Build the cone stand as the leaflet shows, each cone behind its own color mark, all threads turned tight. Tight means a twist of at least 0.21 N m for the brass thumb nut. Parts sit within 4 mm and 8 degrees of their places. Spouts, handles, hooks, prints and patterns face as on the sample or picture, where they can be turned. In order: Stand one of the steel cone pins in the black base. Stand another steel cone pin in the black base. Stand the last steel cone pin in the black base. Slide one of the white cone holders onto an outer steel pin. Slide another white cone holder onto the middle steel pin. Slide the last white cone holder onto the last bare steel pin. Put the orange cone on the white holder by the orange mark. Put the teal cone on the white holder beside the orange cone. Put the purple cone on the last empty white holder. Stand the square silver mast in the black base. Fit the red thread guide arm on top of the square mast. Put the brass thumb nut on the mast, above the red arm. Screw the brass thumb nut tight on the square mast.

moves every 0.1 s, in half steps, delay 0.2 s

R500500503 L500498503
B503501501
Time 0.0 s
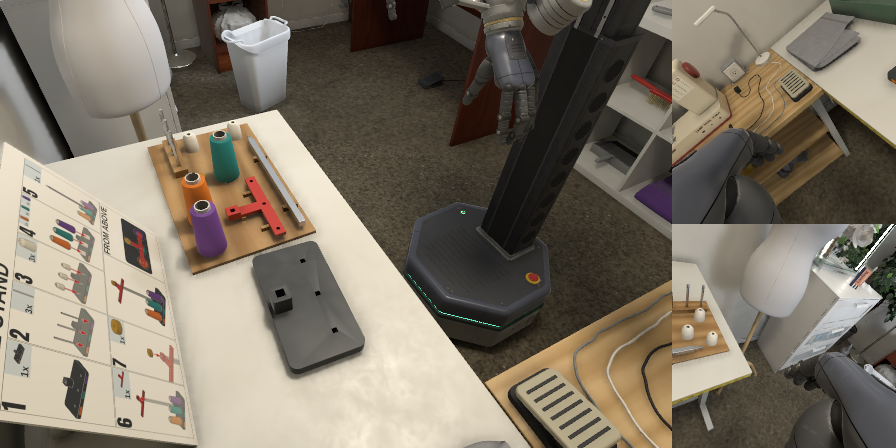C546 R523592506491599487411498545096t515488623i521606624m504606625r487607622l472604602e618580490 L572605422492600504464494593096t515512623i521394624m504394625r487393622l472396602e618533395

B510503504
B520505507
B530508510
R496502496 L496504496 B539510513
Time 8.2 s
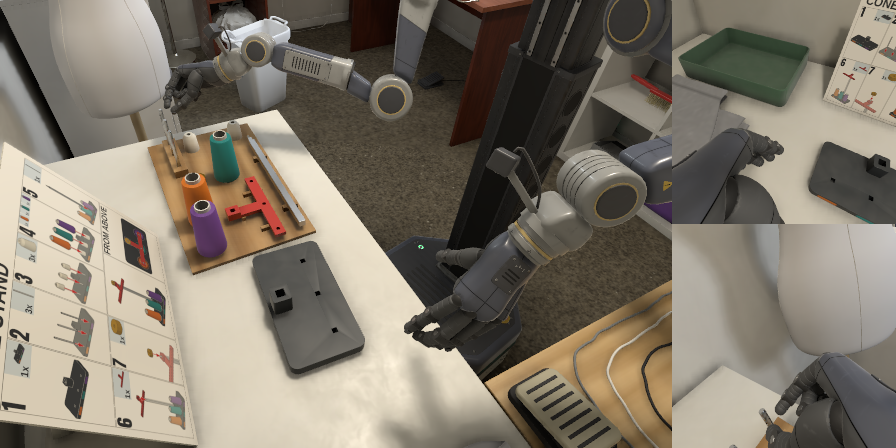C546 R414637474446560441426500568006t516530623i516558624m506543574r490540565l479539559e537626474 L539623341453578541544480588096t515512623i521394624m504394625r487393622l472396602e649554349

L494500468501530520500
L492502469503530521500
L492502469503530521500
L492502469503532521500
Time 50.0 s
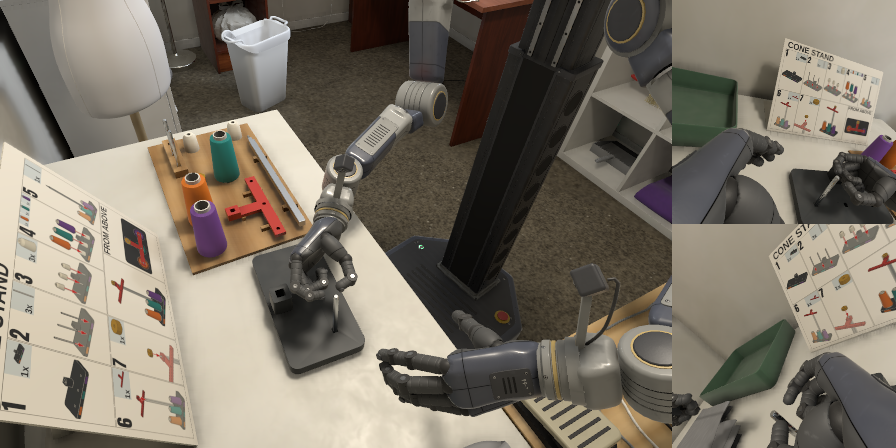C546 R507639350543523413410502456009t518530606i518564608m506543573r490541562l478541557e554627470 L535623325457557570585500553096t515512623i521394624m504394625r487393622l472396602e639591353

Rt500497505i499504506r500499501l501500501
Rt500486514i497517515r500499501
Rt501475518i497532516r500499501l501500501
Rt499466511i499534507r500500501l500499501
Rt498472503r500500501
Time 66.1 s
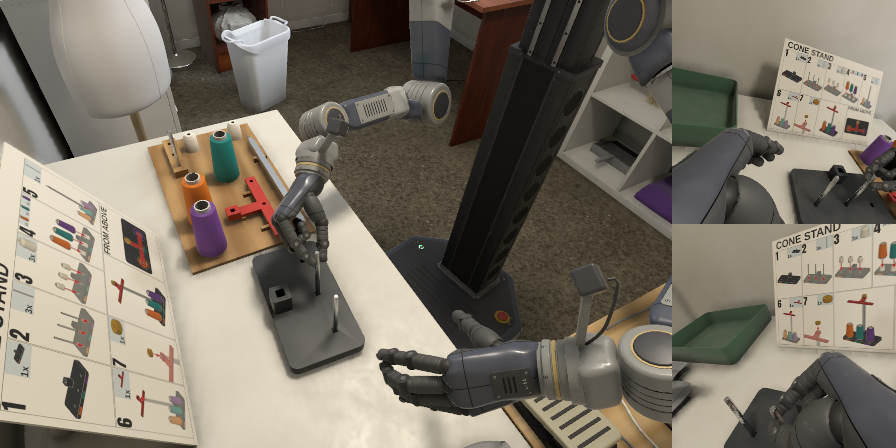C546 R499638368541560431414500449000t516536623i517554625m507545563r490543556l478542551e555627470 L535623325457557570585500553096t515512623i521394624m504394625r487393622l472396602e639591353

R501516501
R503522503e504500498
R502526504
R500520503
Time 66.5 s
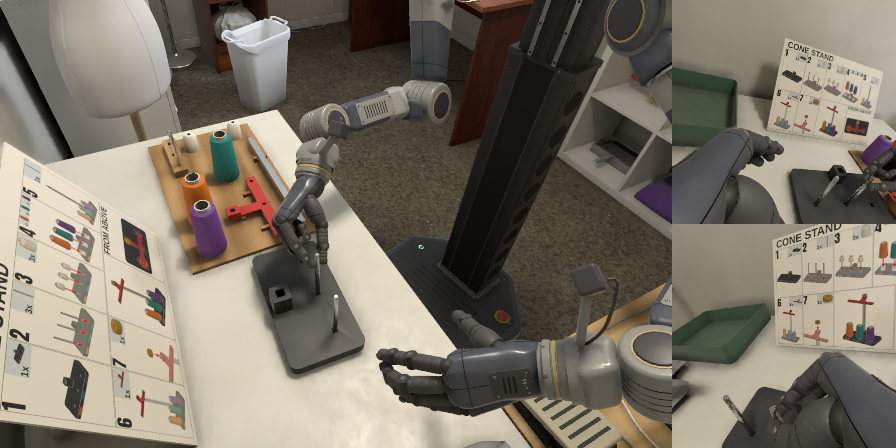C546 R500639368540561431414499449000t516536624i516553625m507545563r490543556l478542551e555627470 L535623325457557570585500553096t515512623i521394624m504394625r487393622l472396602e639591353

hold
hold
hold
R503506503t499508497i501492497
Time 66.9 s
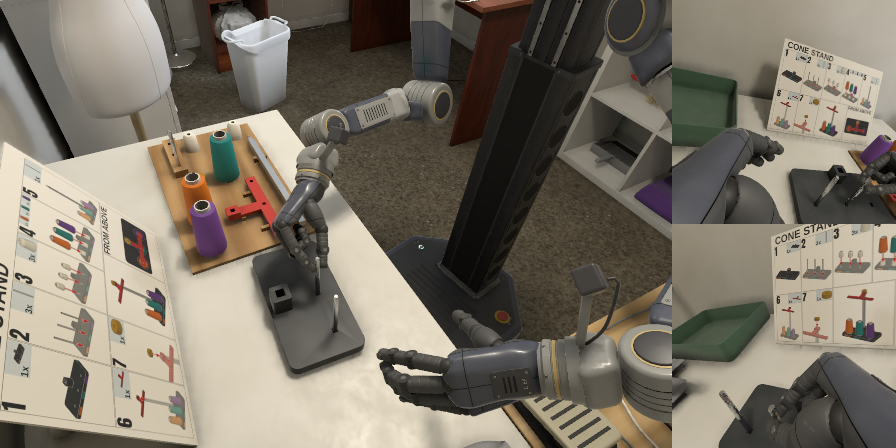C546 R499641368540560431414499449000t518536624i516553625m507545563r490543556l478542551e556627470 L535623325457557570585500553096t515512623i521394624m504394625r487393622l472396602e639591353

R503502503t499500500i500499500
Rt500498500i500501500
R500498506t500497500i500502500
R490474520500502500500t500497500i499503500
R474448541500506500500t499495500i499508500m500500502r500499502l500499501
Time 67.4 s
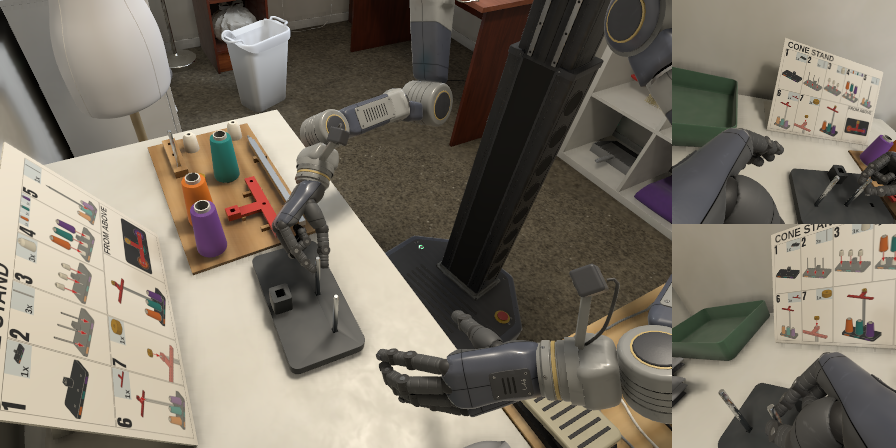C546 R500642368540561432414500449001t518534624i516555626m507545563r490543556l478542551e556627470 L535623325457557570585500553096t515512623i521394624m504394625r487393622l472396602e639591353

R460438561500512500500t498498500m500497504r500497503l500498504
R449444575500518500500t498499500m500499507r500498506l500499503
R440458583499522499500t499499500i500503500m500500504r500499504l501499505
R436472585499526499500t499499500m500500503
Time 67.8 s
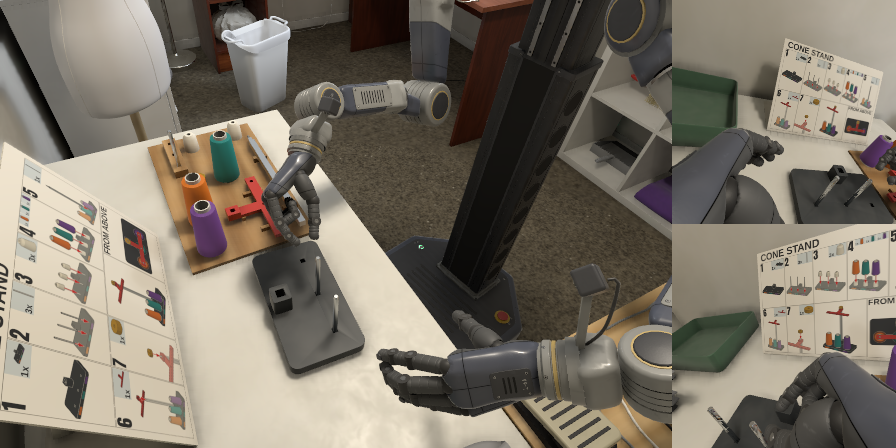C546 R493631377536561429411500455007t516530624i515562625m507543566r490541559l478540554e555628472 L535623325457557570585500553096t515512623i521394624m504394625r487393622l472396602e639591353

R436482585500530500500m500500502r500500502l501499504
R436486585500532500500m500500502r500500502l500500502e504506514
R433488588500534500500t500499500m500500502r500500502l500500502e502504510
R435490586499534501500m500500502r500500502e499502507
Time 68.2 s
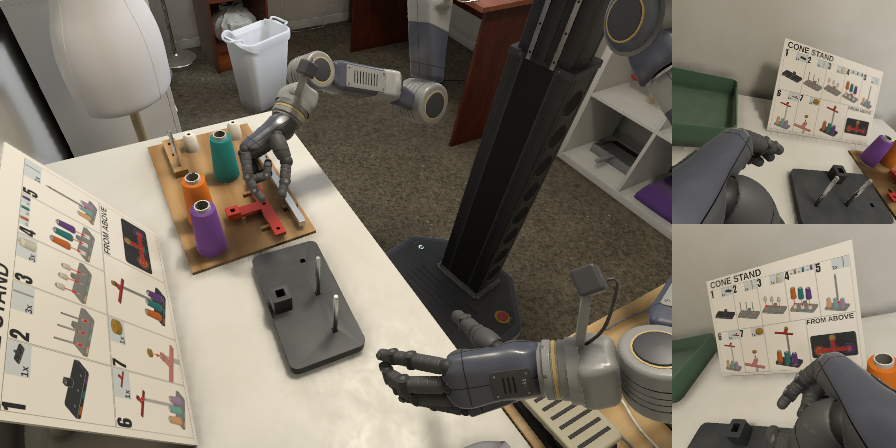C546 R478626395520561423403500474009t515529624i516564625m507543570r490540563l479539558e555630476 L535623325457557570585500553096t515512623i521394624m504394625r487393622l472396602e639591353

R435490586499532501500m499500502r500500502
R435490586500532500500m499500502
R435490586500534500500m500501502
R434490583500534500500
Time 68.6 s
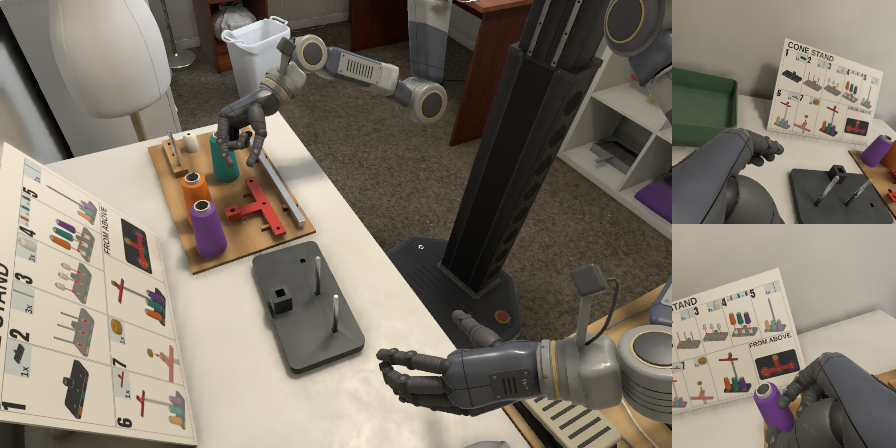C546 R465624411503560420400499496010t515529624i516564625m507543572r490540565l479539560e555630478 L535623325457557570585500553096t515512623i521394624m504394625r487393622l472396602e639591353

R434490583500532500500
R434490583500532500500
R433490585500534500500
R433492585500534500500e474484466
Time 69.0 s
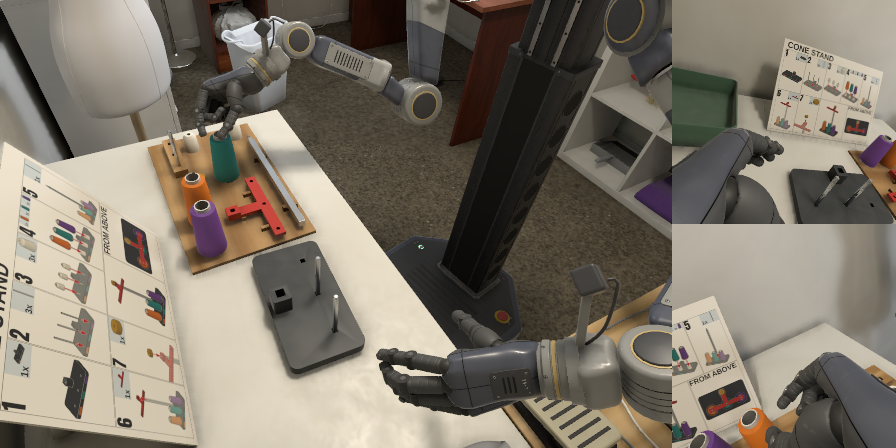C546 R447621432481561423403500524010t515529624i516564625m507544574r490540566l479539560e552630476 L535623325457557570585500553096t515512623i521394624m504394625r487393622l472396602e639591353

R434502583499534501500e472482468
R438516579499532501500
R451546561500524500500
R467570537500516500500
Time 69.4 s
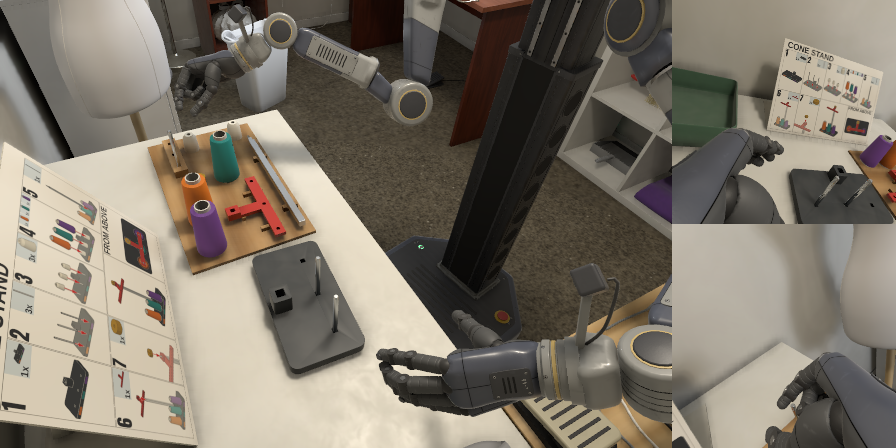C546 R434621448464560429411500545010t515529624i516564625m507544574r490540566l479539560e546626469 L535623325457557570585500553096t515512623i521394624m504394625r487393622l472396602e639591353

R476568509
R482550487500504500500
R491526486
R500508494
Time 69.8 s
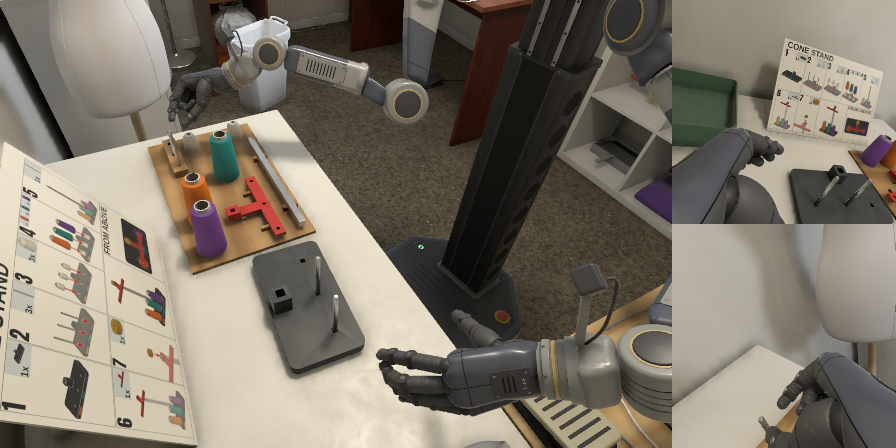C546 R424634456455560434417500556010t515529624i516564625m507544574r490540566l479539560e544627470 L535623325457557570585500553096t515512623i521394624m504394625r487393622l472396602e639591353

R501500501
hold
R499500501
R497506495
R492512488
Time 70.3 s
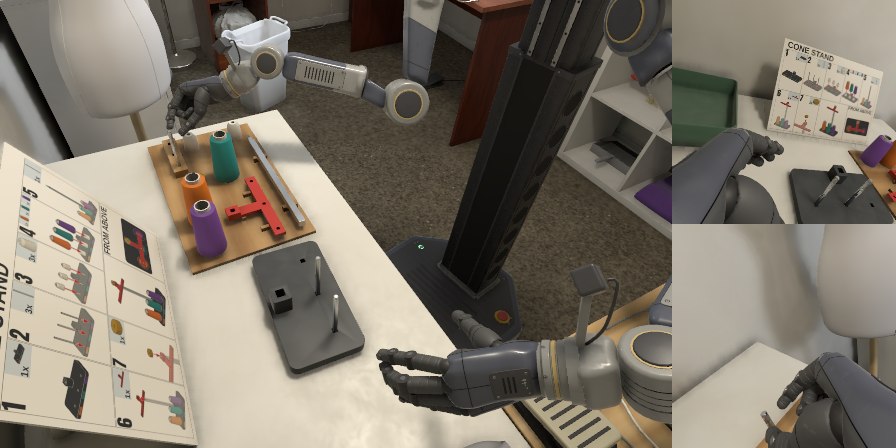C546 R423636454455560434418500557010t515529624i516564625m507544574r490540566l479539560e544626470 L535623325457557570585500553096t515512623i521394624m504394625r487393622l472396602e639591353

R489514485
R489514488
R494508495
hold
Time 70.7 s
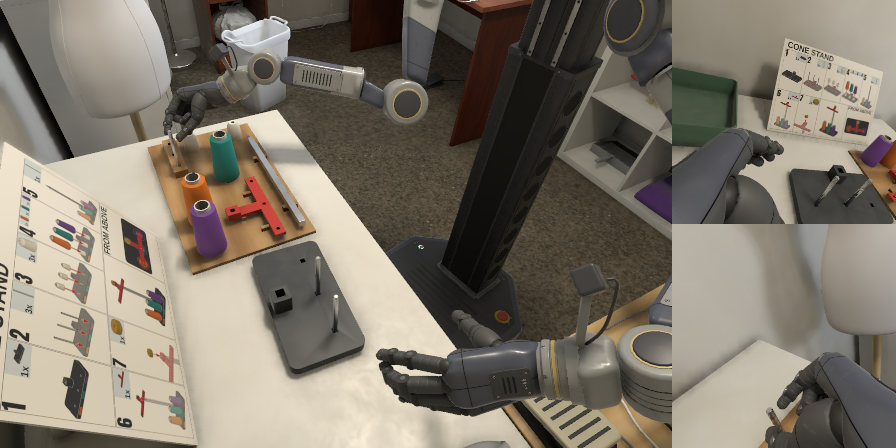C546 R422639452455560434417500556010t515529624i516564625m507544574r490540566l479539560e544626468 L535623325457557570585500553096t515512623i521394624m504394625r487393622l472396602e639591353

R501500501
Rt500503500i500496500
Rt500504500i500495500
Ri500495500
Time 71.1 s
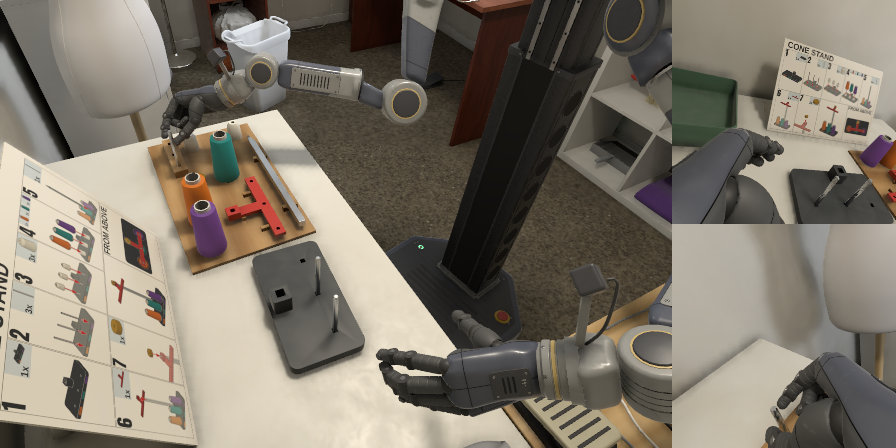C546 R421640451455560434418500557010t515529624i516564625m507544574r490540566l479539560e543625468 L535623325457557570585500553096t515512623i521394624m504394625r487393622l472396602e639591353

Rt500503500i501495500
Rt500503500i501495500
Rt500503500i501495500
Rt499503500i500495500
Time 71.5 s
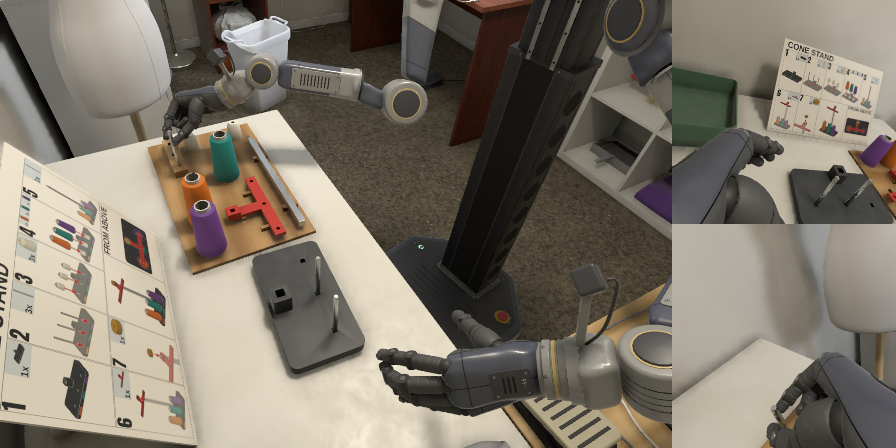C546 R421640450455560434418500557004t515533624i516559626m507544574r490540566l479539560e543625468 L535623325457557570585500553096t515512623i521394624m504394625r487393622l472396602e639591353

hold
Rt500504499i500495498m500500499
Rt501509497i502490496m500500497r500500497l500500497
R500498503t501513495i502488494l501500497
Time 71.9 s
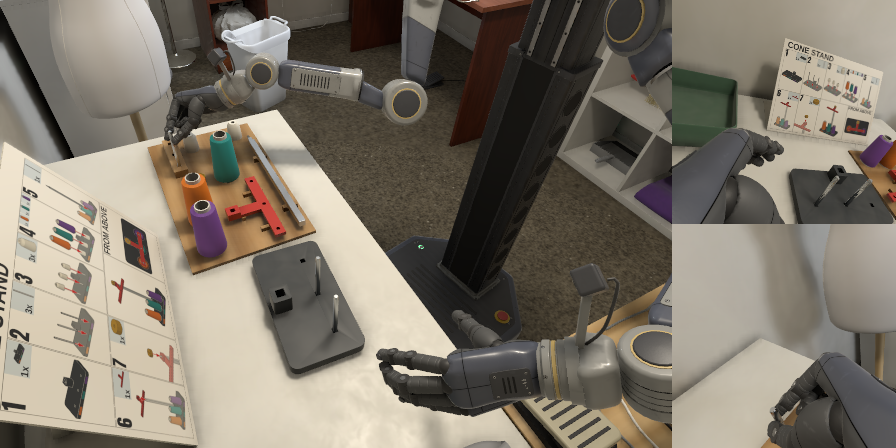C546 R421640450455560434418500557000t515535624i516555626m507544574r490540566l479539560e543625468 L535623325457557570585500553096t515512623i521394624m504394625r487393622l472396602e639591353

R500490503m500500497r500500497
R500482503t502513496i502487495m500500497r500500497l501501497
R500484503t502512497m500500497
Rt502511497m500500497r500500497l500500498
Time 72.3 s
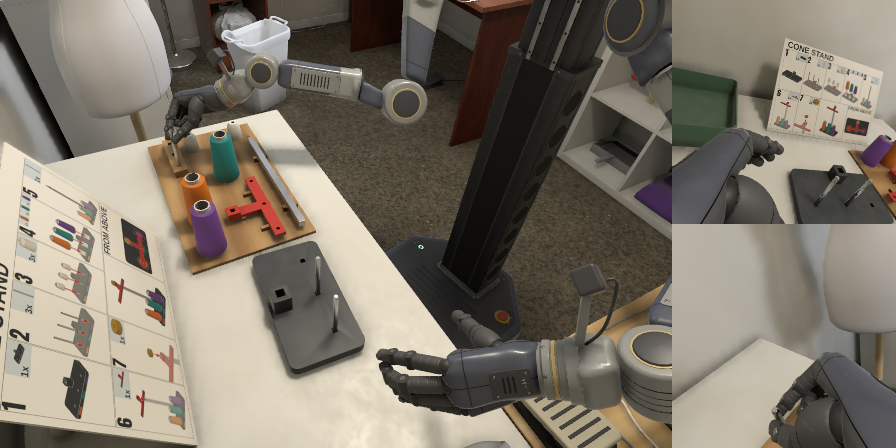C546 R421639451455560434417500557000t515536623i516553625m507544571r490540563l479539557e543625468 L535623325457557570585500553096t515512623i521394624m504394625r487393622l472396602e639591353

Rm500500497r500500497l500500498
hold
Rt502512496m500500497r500501498l500501498
hold
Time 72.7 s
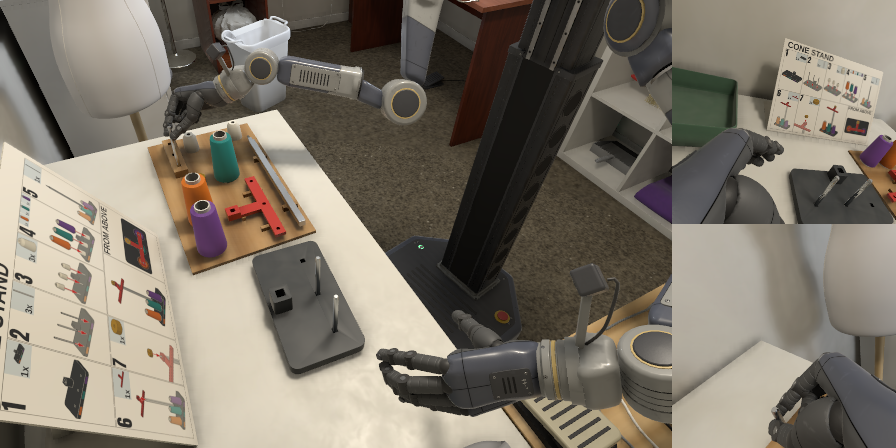C546 R421637451455560434418500557000t515536624i516553625m507544567r490540559l479540554e543625467 L535623325457557570585500553096t515512623i521394624m504394625r487393622l472396602e639591353

R501500501
Rm500501498r499501499l500501499
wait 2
R501476501r500501499
R506452500500498500500
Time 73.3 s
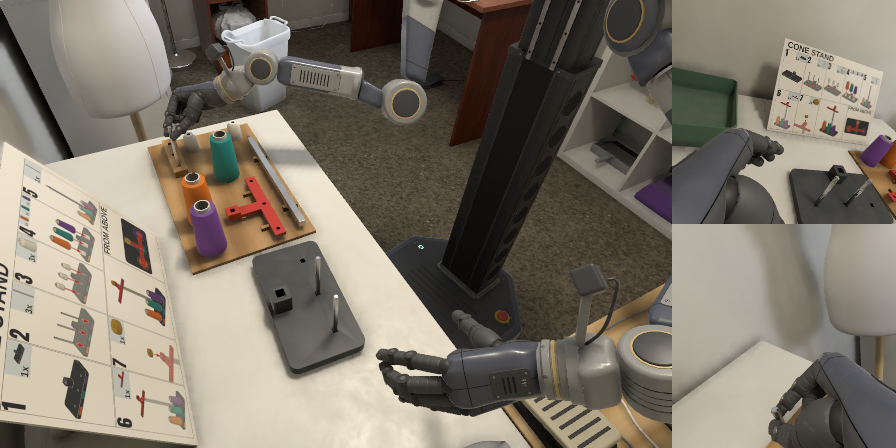C546 R421638450455560434418500557000t515536624i516553625m507545563r490542557l478542551e543625467 L535623325457557570585500553096t515512623i521394624m504394625r487393622l472396602e639591353

R519432487500492500500
R534428471500484500500
R552444453499476501500
R564468442500470500500
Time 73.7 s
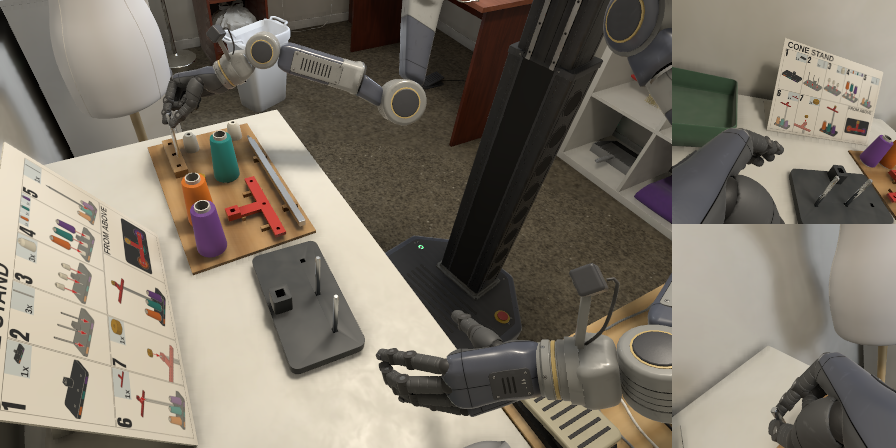C546 R424627448458560432415500553000t515536624i516553625m507545563r490542556l478542551e542624465 L535623325457557570585500553096t515512623i521394624m504394625r487393622l472396602e639591353

R571488437500466500500e528514519
R573498436500466500500e530514524
R574504434500466500500e527516527
R572506433499466499500
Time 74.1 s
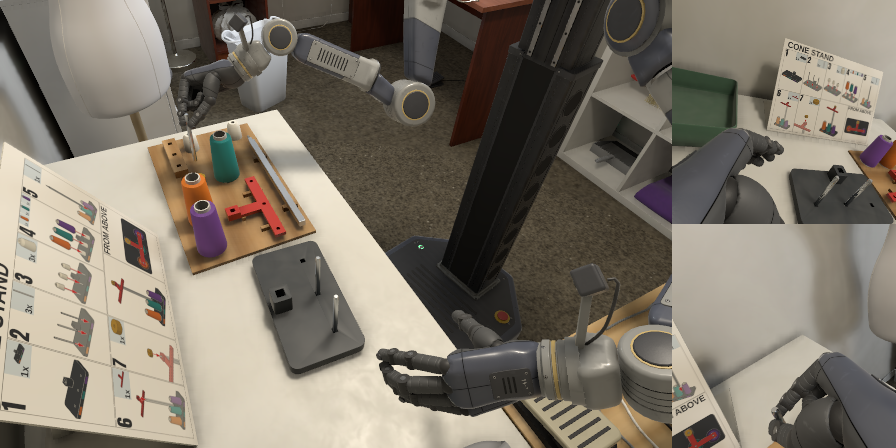C546 R438621435473560425406499533000t515536624i516553625m507545563r490542556l478542551e546626468 L535623325457557570585500553096t515512623i521394624m504394625r487393622l472396602e639591353

R571506435499466499500
R571506435499466499500
R572506433499466501500
R572506433499466501500
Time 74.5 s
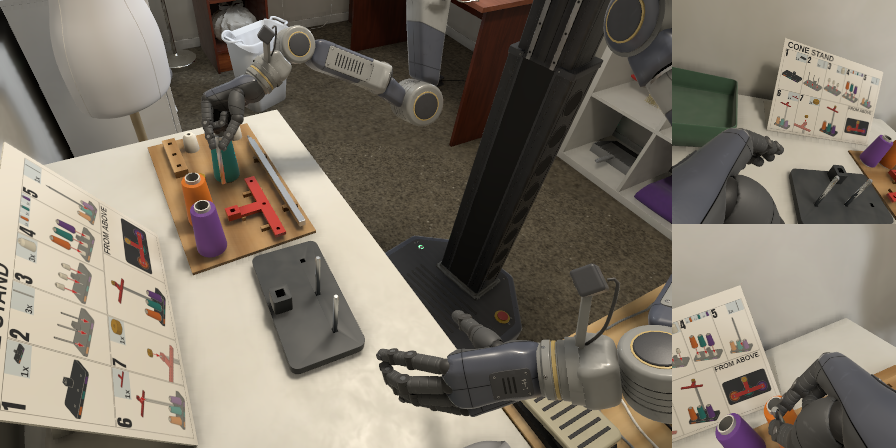C546 R453622421491560421401500511000t515536624i516553625m507545563r490542556l478542551e552629474 L535623325457557570585500553096t515512623i521394624m504394625r487393622l472396602e639591353

R572506433499466499500
R572506433499466499500
R572508433500468500500
R571512435500468500500e508496488
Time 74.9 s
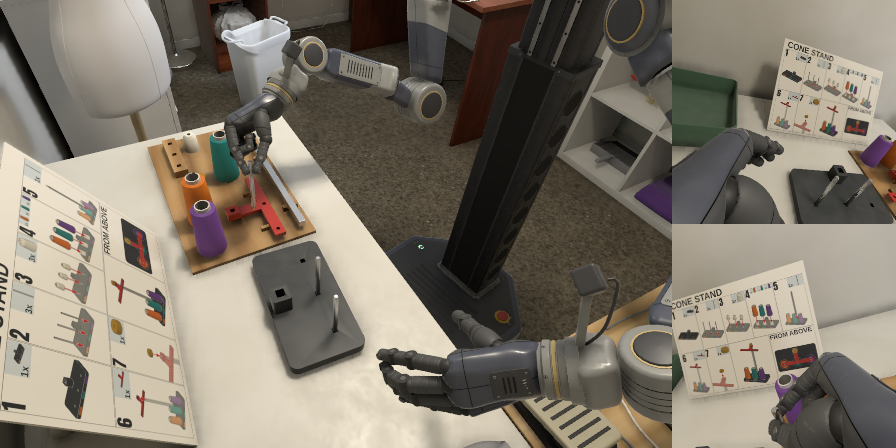C546 R472623404514560421402500483000t515536624i516553625m507545563r490542556l478542551e554630478 L535623325457557570585500553096t515512623i521394624m504394625r487393622l472396602e639591353

R570520436500468500500
R563530441500470500500
R542540462499480499500
R520544483499490499500
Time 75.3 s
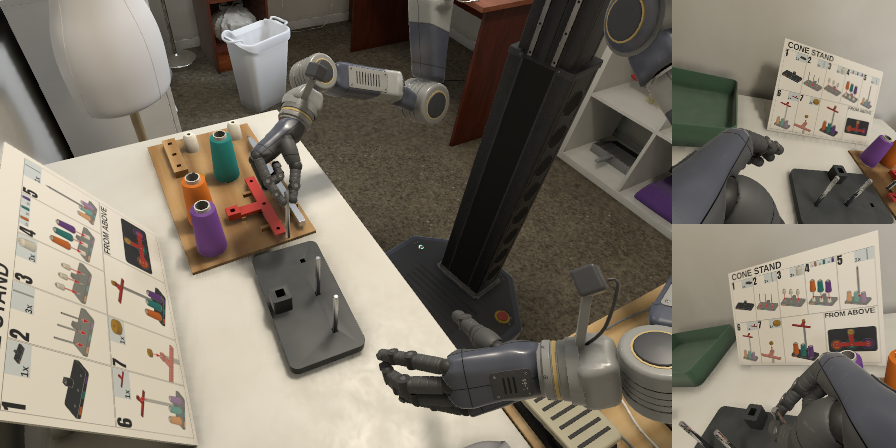C546 R488628389532560427409500459000t515536624i516553625m507545563r490542556l478542551e556630477 L535623325457557570585500553096t515512623i521394624m504394625r487393622l472396602e639591353

R507530498
hold
hold
hold
